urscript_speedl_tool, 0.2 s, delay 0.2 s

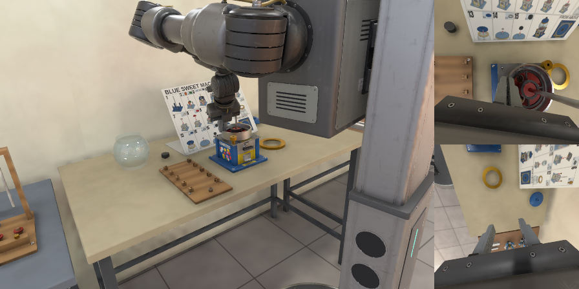R 301 115 1244, -7 98 20, -68 -19 71, 51. L -4 355 1038, -9 87 48, 95 -7 31, 4. Base. Camera 497, -2 37 93, 100 7 0

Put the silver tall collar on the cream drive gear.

speedl(in_tool([0.000, 0.000, 0.000, 0.00, 0.00, 0.00]), a=5) # right
rq_move(137) # right
speedl(in_tool([0.000, -0.004, 0.001, 0.00, 0.00, 0.00]), a=5) # left
rq_move(255) # left
set_base([0.000, 0.000, 0.00])
